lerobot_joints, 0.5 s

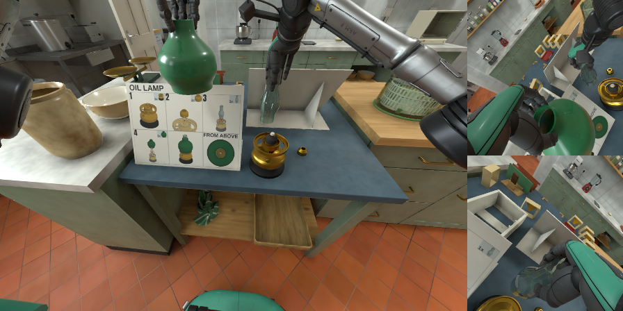R joints 101 19 -68 69 -121 86 -138, 655 -63 281, 0 0 -100, 100 5 0, 31, tips 16 24 124, 22 69 125, 4 72 125, -12 65 122, -28 67 109. L joints 107 31 -47 74 74 -102 12, 569 159 432, 0 -1 -100, -89 45 0, 47, tips 15 -18 124, 20 -79 125, 5 -81 126, -12 -72 122, -27 -75 109. Torso joints 243. Base. Head 5 37. Camera 142 8 458, 71 7 -70, 9 -100 -1
{"right_j1.pos": 101.4, "right_j2.pos": 19.4, "right_j3.pos": -68.5, "right_j4.pos": 68.6, "right_j5.pos": -120.7, "right_j6.pos": 85.9, "right_j7.pos": -138.0, "right_grip.pos": 33, "right_thumb_x.pos": 15.7, "right_thumb_y.pos": 24.5, "right_thumb_z.pos": 124.0, "right_index_x.pos": 21.9, "right_index_y.pos": 69.4, "right_index_z.pos": 125.4, "right_middle_x.pos": 4.0, "right_middle_y.pos": 72.0, "right_middle_z.pos": 125.5, "right_ring_x.pos": -12.3, "right_ring_y.pos": 64.6, "right_ring_z.pos": 121.7, "right_little_x.pos": -27.7, "right_little_y.pos": 67.1, "right_little_z.pos": 108.8, "left_j1.pos": 107.0, "left_j2.pos": 30.9, "left_j3.pos": -47.3, "left_j4.pos": 73.6, "left_j5.pos": 74.4, "left_j6.pos": -101.7, "left_j7.pos": 11.6, "left_grip.pos": 49, "left_thumb_x.pos": 14.8, "left_thumb_y.pos": -17.6, "left_thumb_z.pos": 124.2, "left_index_x.pos": 20.4, "left_index_y.pos": -79.0, "left_index_z.pos": 125.2, "left_middle_x.pos": 4.9, "left_middle_y.pos": -80.9, "left_middle_z.pos": 125.6, "left_ring_x.pos": -12.5, "left_ring_y.pos": -72.0, "left_ring_z.pos": 121.5, "left_little_x.pos": -27.5, "left_little_y.pos": -75.2, "left_little_z.pos": 109.1, "t1.pos": 242.8, "forward.pos": 0.0, "left.pos": 0.0, "turn_left.pos": 0.0, "pan.pos": 5.1, "tilt.pos": 36.8}

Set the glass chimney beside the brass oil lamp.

{"right_j1.pos": 94.8, "right_j2.pos": 13.1, "right_j3.pos": -74.1, "right_j4.pos": 55.9, "right_j5.pos": -126.6, "right_j6.pos": 73.7, "right_j7.pos": -135.6, "right_grip.pos": 17, "right_thumb_x.pos": 17.7, "right_thumb_y.pos": 50.4, "right_thumb_z.pos": 115.2, "right_index_x.pos": 20.7, "right_index_y.pos": 54.1, "right_index_z.pos": 121.3, "right_middle_x.pos": 4.1, "right_middle_y.pos": 62.3, "right_middle_z.pos": 122.3, "right_ring_x.pos": -12.4, "right_ring_y.pos": 64.6, "right_ring_z.pos": 121.7, "right_little_x.pos": -27.7, "right_little_y.pos": 67.0, "right_little_z.pos": 108.8, "left_j1.pos": 107.2, "left_j2.pos": 30.9, "left_j3.pos": -47.3, "left_j4.pos": 73.6, "left_j5.pos": 74.5, "left_j6.pos": -101.8, "left_j7.pos": 11.6, "left_grip.pos": 33, "left_thumb_x.pos": 18.6, "left_thumb_y.pos": -57.6, "left_thumb_z.pos": 110.1, "left_index_x.pos": 18.9, "left_index_y.pos": -53.8, "left_index_z.pos": 119.3, "left_middle_x.pos": 6.0, "left_middle_y.pos": -63.8, "left_middle_z.pos": 121.4, "left_ring_x.pos": -11.9, "left_ring_y.pos": -70.5, "left_ring_z.pos": 121.3, "left_little_x.pos": -27.4, "left_little_y.pos": -75.0, "left_little_z.pos": 109.1, "t1.pos": 242.9, "forward.pos": -0.1, "left.pos": 0.0, "turn_left.pos": 0.0, "pan.pos": 5.1, "tilt.pos": 36.8}
